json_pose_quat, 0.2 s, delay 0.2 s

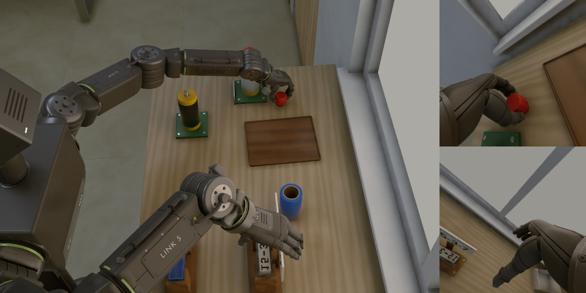R 557 -114 375, 0 0 -100, 100 0 0, 81, tips 13 -10 103, 18 89 104, 3 90 105, -11 90 102, -24 88 86. L 597 576 29, 0 0 -100, -87 -50 0, 30, tips 12 -16 104, 20 -59 105, 6 -59 105, -8 -34 52, -17 -34 47. Base. Camera 552 -570 1239, -9 61 -78, 100 5 -7
{"right": {"position": [0.557, -0.114, 0.375], "rotation": [0.000, 0.707, 0.707, -0.001], "gripper": 0.081, "thumb": [0.013, -0.010, 0.103], "index": [0.018, 0.089, 0.104], "middle": [0.003, 0.090, 0.105], "ring": [-0.011, 0.090, 0.102], "little": [-0.024, 0.088, 0.086]}, "left": {"position": [0.597, 0.576, 0.029], "rotation": [0.000, -0.865, 0.501, -0.001], "gripper": 0.030, "thumb": [0.012, -0.016, 0.104], "index": [0.020, -0.059, 0.105], "middle": [0.006, -0.059, 0.105], "ring": [-0.008, -0.034, 0.052], "little": [-0.017, -0.034, 0.047]}, "base": [0.000, 0.000, 0.000]}

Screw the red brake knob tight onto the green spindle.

{"left": {"position": [0.596, 0.576, 0.068], "gripper": 0.016, "thumb": [0.015, -0.042, 0.097], "index": [0.018, -0.045, 0.101], "middle": [0.005, -0.045, 0.100], "ring": [-0.008, -0.034, 0.049], "little": [-0.018, -0.034, 0.044]}}
